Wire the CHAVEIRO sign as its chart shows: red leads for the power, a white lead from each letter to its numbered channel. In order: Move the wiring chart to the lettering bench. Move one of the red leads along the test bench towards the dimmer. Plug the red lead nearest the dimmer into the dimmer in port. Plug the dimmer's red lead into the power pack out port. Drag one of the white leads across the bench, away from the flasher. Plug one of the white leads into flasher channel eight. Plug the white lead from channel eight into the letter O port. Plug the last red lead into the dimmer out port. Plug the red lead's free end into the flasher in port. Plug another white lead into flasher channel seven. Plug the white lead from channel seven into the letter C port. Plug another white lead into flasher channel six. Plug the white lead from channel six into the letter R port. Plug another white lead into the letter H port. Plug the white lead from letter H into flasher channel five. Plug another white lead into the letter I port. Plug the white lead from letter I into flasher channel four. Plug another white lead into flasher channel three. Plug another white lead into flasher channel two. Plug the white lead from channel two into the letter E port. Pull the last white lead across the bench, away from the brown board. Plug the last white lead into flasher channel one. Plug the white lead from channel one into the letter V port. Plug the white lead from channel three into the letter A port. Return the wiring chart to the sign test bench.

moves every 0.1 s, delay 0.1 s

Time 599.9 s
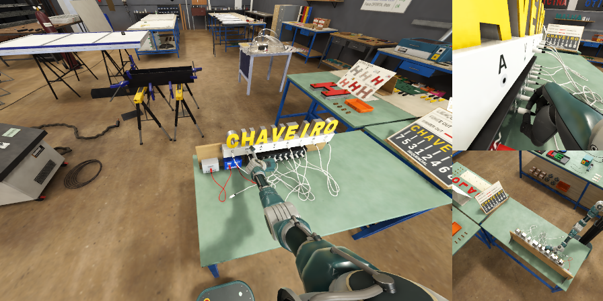C545 R558689401505584555598485514001t517535607i518556609m507545563r490543556l478542551e538625292 E489546

hold
R498498500500501500500
Rt502514492i503486491m500500501
R498498502500501500500t503521487i505480485r500499501
R498498503t503523486i505479484
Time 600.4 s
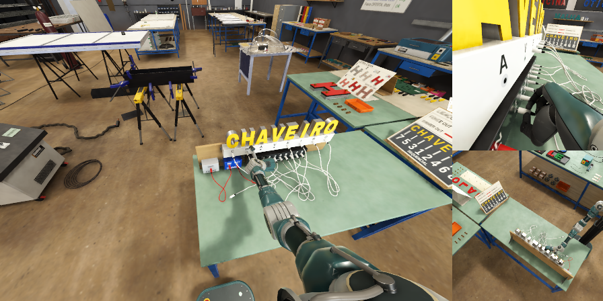C545 R558689401506584554598485513000t517535607i518556609m507545563r490543556l478542551e537625293 E489546

R497497504t503523485m500500499r500500499
R497497505500500500500r500501499
Ri505478483
hold
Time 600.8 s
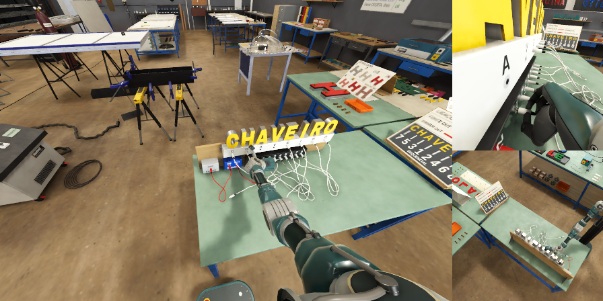C545 R558689402506584554598485512000t516536606i518556609m507545563r490543556l478542551e537623296 E489546

hold
hold
R496497503
R494497505
R493497506
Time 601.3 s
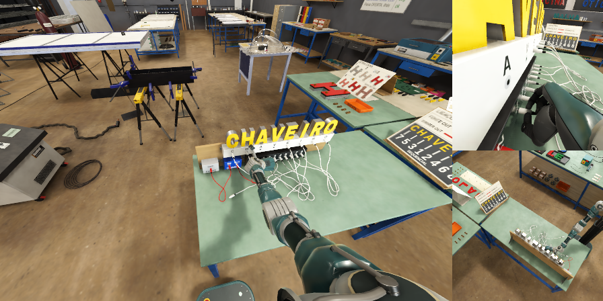C545 R558689402506584554598485512000t516536606i518556610m507545563r490543556l478542551e536623296 E489546

R493496507
R493496508
R493496509
hold
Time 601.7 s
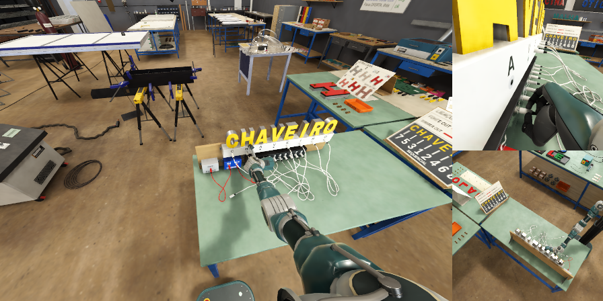C545 R557689404507584554598485512000t515536606i518557610m507545563r490543556l478542551e535621299 E489546

hold
R496496503
R497497502
R498497501
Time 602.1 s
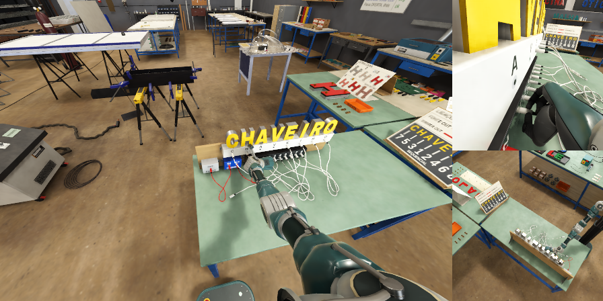C545 R557690404507584554598485512000t514536606i518557610m507545563r490543556l478542551e535620299 E489546

R498498500t506522486
R498498499t505516491i504483487m500499502r500499502l501499501
Rt504503498i501497494m500499506r500499503l501499503
Rt503494501i499507498m500497509r500498508l501498504
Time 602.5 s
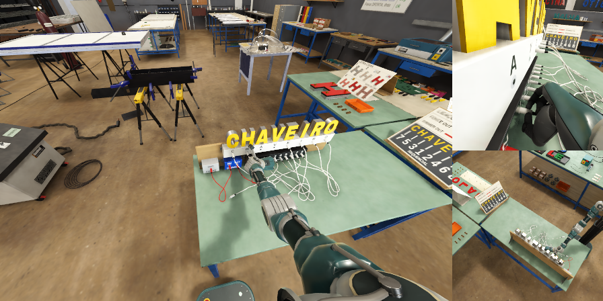C545 R558690403506584554598485512000t515536606i518557610m507545563r490543556l478542551e536621297 E489546

Rt503492502i499509498m500499508r500498507l501498507
Rt502491502i499509499m500500502
R500498497t500496500i499504500m500500502r500499503
Rm500501502
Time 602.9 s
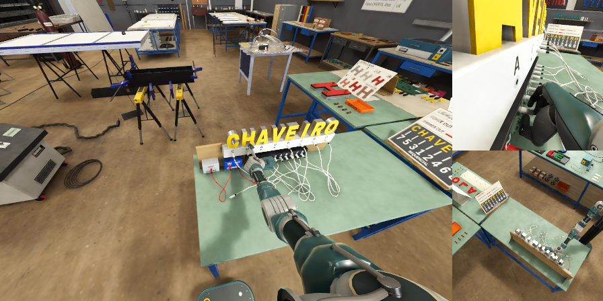C545 R557689403506584554598485512009t518529607i518565607m507543572r490541564l479539558e536621297 E489546

Ri500499501l500500501
hold
Ri500499500
R499498498
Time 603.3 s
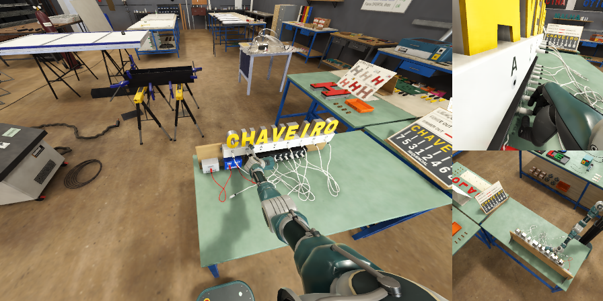C545 R557689403506584554598485512011t517528606i517566608m507543574r490540566l479539560e536622296 E489546

R499496496
R500488488
R500479480
R502473472
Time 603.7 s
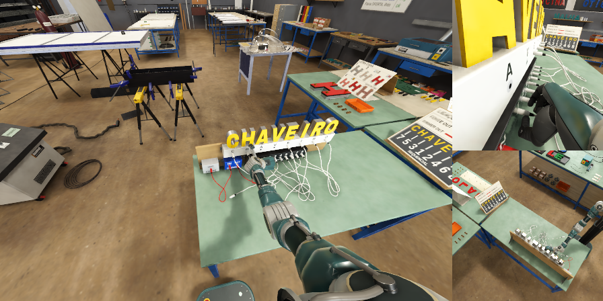C546 R558686400506584554598485512011t517528606i517565608m507544574r490540566l479539560e537625292 E489546

R503471468e523519466
R503473466e526515467
R502475465500499499500e516514466
R503476463e508513465
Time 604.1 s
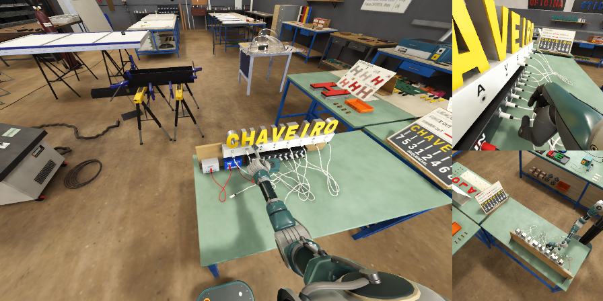C545 R559675387506584554598485512011t517528606i517565608m507544574r490540566l479539560e545634277 E489546

R504477462e509511466
R505480463e511508468
R506484466e511506471
R504490478
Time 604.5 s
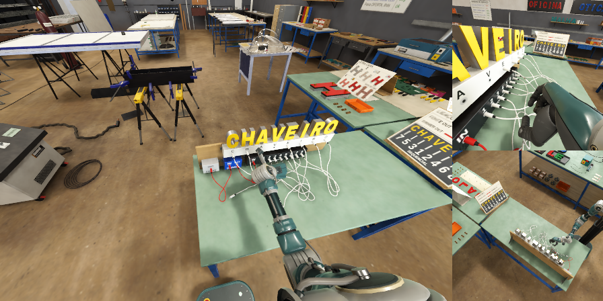C545 R561665371506584554598485512011t517528606i517565608m507544574r490540566l479539560e549639262 E489546

R501496491
hold
hold
hold
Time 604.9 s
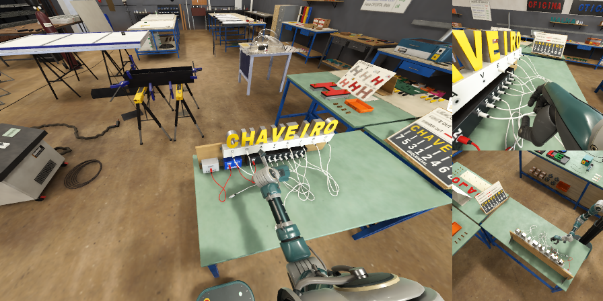C545 R561664368506584554598485512011t517528606i517565608m507544574r490540566l479539560e550640257 E489546

R500482494500499500500
R501465490500497500500
R502456487501492500500e518497493
R502455485501487500500e527495490
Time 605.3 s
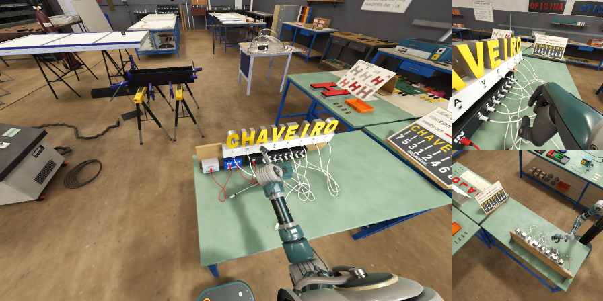C545 R562654365504584554598485515011t517528606i517565608m507544574r490540566l479539560e551640256 E489546

R503458484500484501500e531493488
R502464483500482501500e532491486
R502470484500482501500e533489484
R502475484500482501500
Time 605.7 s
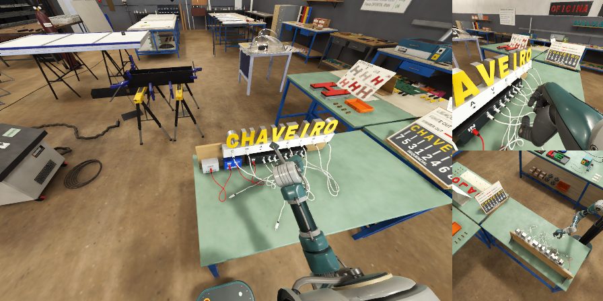C545 R562638359490584554591486538011t517528606i517565608m507544574r490540566l479539560e563637251 E489546

R501479485500481501500
R501482485500481501500
R502486485500482501500
R502489486500482502500
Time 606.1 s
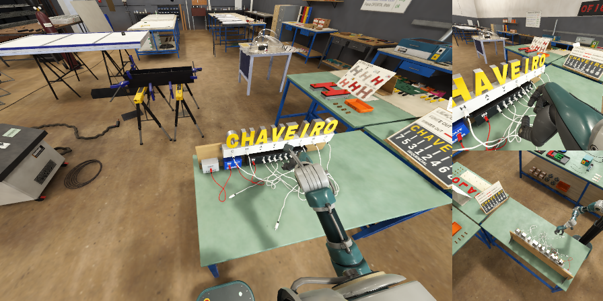C545 R563630353474583549578488562011t517528606i517565608m507544574r490540566l479539560e576631243 E489546

R501491486499481502500
R501492486499481501500
R501494486500482501500
R501497487500482501500
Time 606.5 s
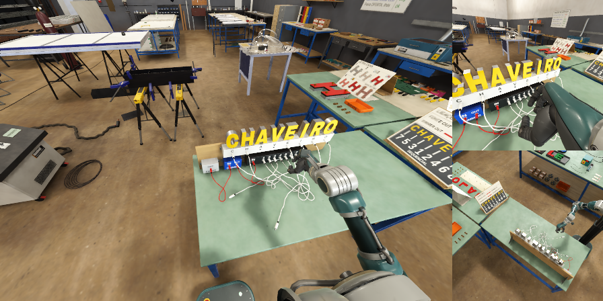C545 R563626347460583539558490581011t517528606i517565608m507544574r490540566l479539560e588622235 E489546

R501499487499482501500e523474485
R501500488499482501500
R501502488499482501500
R500503488499482501500
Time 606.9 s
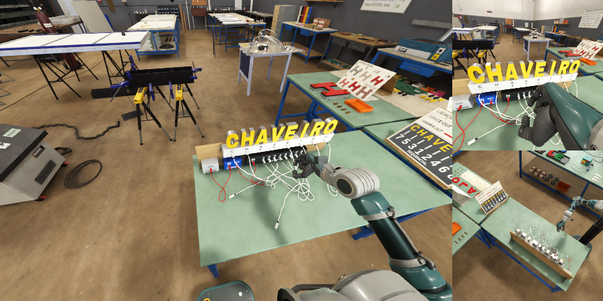C545 R564626341450583526534491594011t517528606i517565608m507544574r490540566l479539560e597612229 E489546

R500505488499482501500
R501507489499482501500
R501509489499482501500
R500510489499482500500
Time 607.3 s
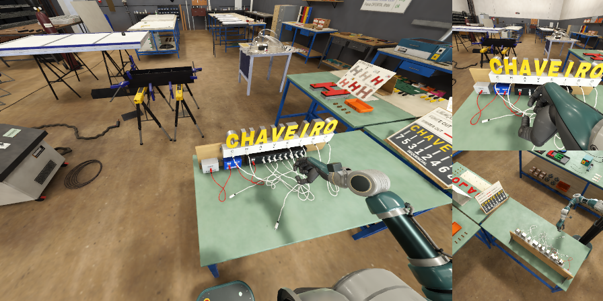C545 R564629336444582510508493599011t517528606i517565608m507544574r490540566l479539560e602605226 E489546

R500511489499482500500
R500513489499482500500
R500516489499481500500
R499517489498481500500
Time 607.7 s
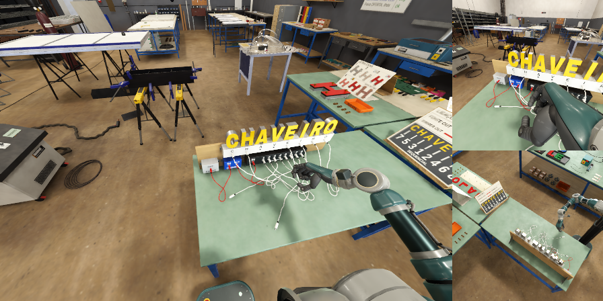C545 R564634330443582493481495598011t517528606i517565608m507544574r490540566l479539560e603603228 E489546

R499519490498482499500
R499522490499482499500e502498515
R499524490499482500500
R499527490499482500500
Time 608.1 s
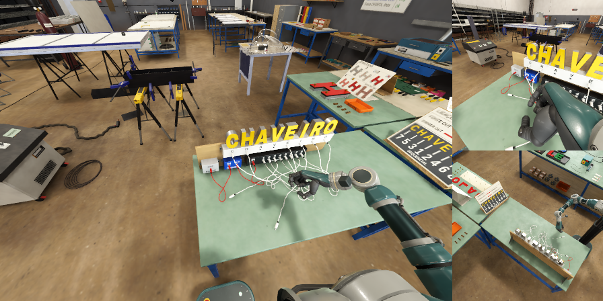C545 R564643325447582476455497589011t517528606i517565608m507544574r490540566l479539560e604603234 E489546

R499531491499482499500
R498535492499482499500
R498540492499482499500
R497545492499483499500
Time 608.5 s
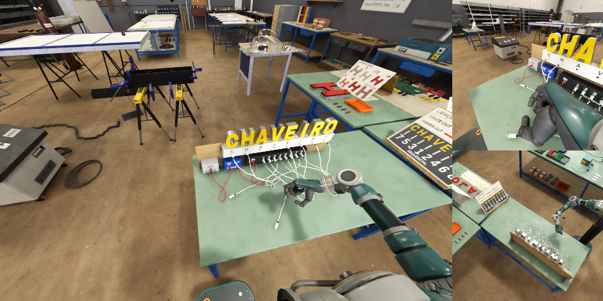C545 R564658321456581461432498573011t517528606i517565608m507544574r490540566l479539560e602606243 E489546

R496548494499485499500
R496549496499487498500
R496548497500490499500
R496545498500494499500
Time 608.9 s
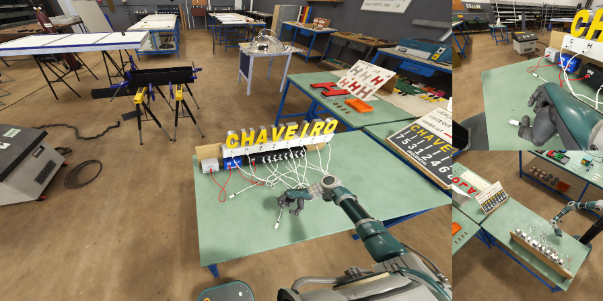C545 R563678319466580451418500557011t517528606i517565608m507544574r490540566l479539560e595613253 E489546

R496539498
R496532499
R497519499
hold
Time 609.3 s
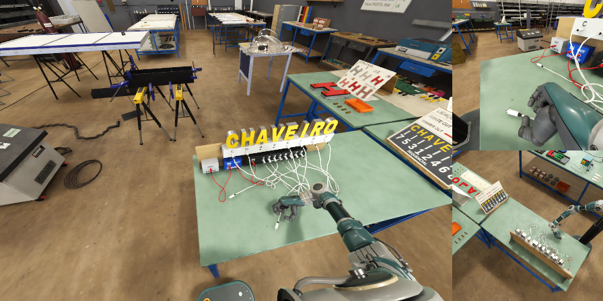C545 R561694318468580450416500554011t517528606i517565608m507544574r490540566l479539560e587620260 E489546

hold
hold
R495499494
R491501488
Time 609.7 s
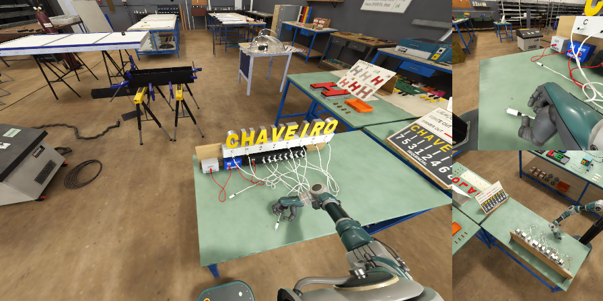C545 R561695318468581450416500554011t517528606i517565608m507544574r490540566l479539560e586620261 E489546

R489503485501500500500
R490506485
R493510489
R495513494500499499500
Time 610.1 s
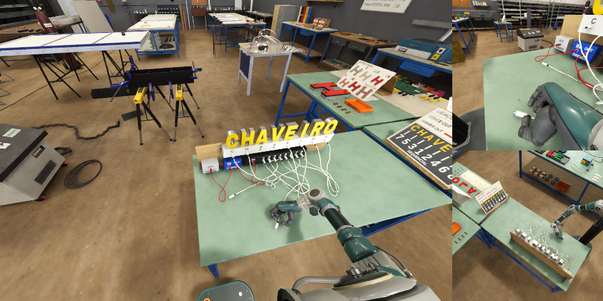C545 R557697313468581451416500554011t517528606i517565608m507544574r490540566l479539560e587622255 E489546

R497513497
R498510498
R499505499
R500501499501500500500
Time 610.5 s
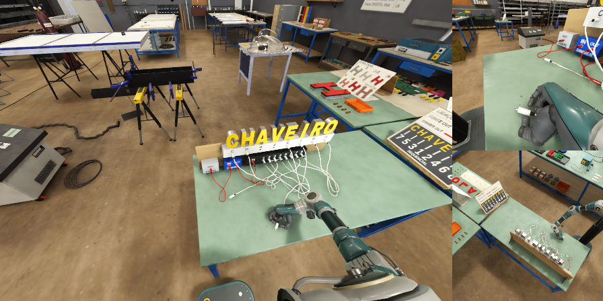C545 R556702312469581450415500553011t517528606i517565608m507544574r490540566l479539560e585623256 E489546

hold
hold
hold
R499501499
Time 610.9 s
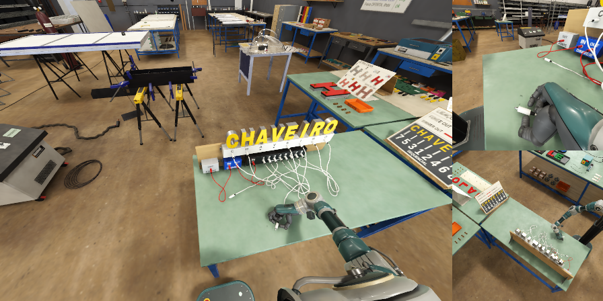C545 R556702312469581451415500553011t517528606i517565608m507544574r490540566l479539560e584623256 E489546

R499502499
R499502499
hold
hold
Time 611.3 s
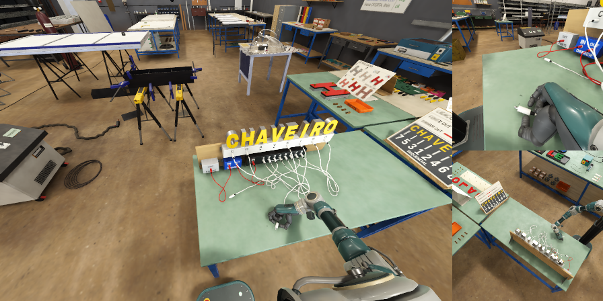C545 R556703312469582451415500553011t518528606i517565608m507544574r490540566l479539560e584624257 E489546

Rt500505500i501495500
hold
Ri501495500
Ri501495500
Rt500501500i500495500
